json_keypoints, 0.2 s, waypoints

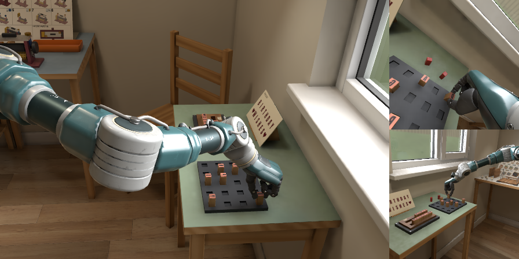R 520 -520 42, 0 0 -100, 77 -64 0, 4, tips 15 32 124, 16 59 125, 6 44 72, -10 40 63, -21 39 57. Base. Camera -125 -894 687, 61 59 -53, 71 -71 3
{"arm": {"points": [520.0, -520.7, 162.3, 510.8, -512.6, 42.4, 529.1, -528.0, 42.3], "thumb": [15.2, 32.3, 124.4], "index": [15.7, 58.7, 125.4], "middle": [6.3, 43.8, 71.9], "ring": [-9.7, 40.3, 63.4], "little": [-21.2, 39.5, 57.1]}, "base": [0.0, 0.0, 0.000]}

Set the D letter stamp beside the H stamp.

{"arm": {"points": [521.0, -519.2, 183.7, 513.4, -512.4, 63.8, 528.7, -525.3, 63.7], "thumb": [16.0, 42.7, 121.9], "index": [17.2, 49.4, 122.9], "middle": [6.3, 43.8, 69.0], "ring": [-9.7, 40.3, 60.5], "little": [-20.2, 40.0, 55.2]}, "base": [0.1, 0.0, 0.000]}
